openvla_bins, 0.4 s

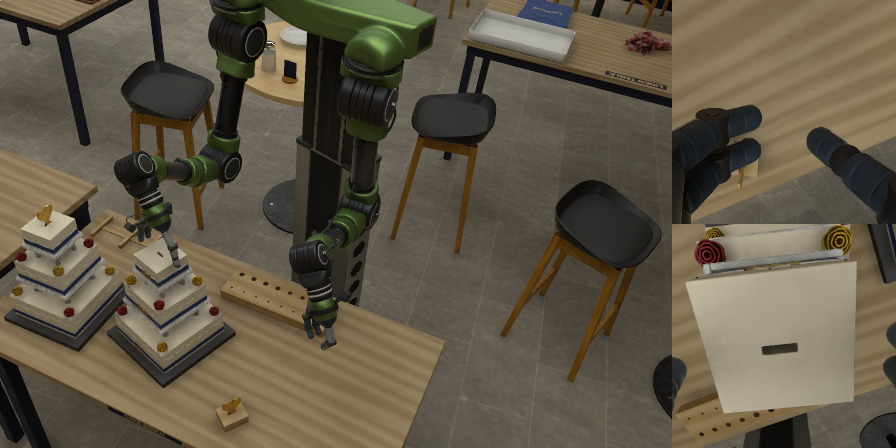R -468 65 1716, -9 75 65, -73 -49 47, 124, tips 0 -71 145, 12 70 147, -12 70 147. L -42 287 1620, -7 75 66, 53 59 -61, 27, tips 0 23 145, 12 -22 146, -12 -21 146. Base. Camera 2293, 7 -75 -66

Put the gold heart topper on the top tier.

122 80 176 120 152 144 250 128 128 128 128 128 128 128 128 128 62 166 139 127 129 129 58 128 131 129 128 126 129 128 125 129 128 128 128
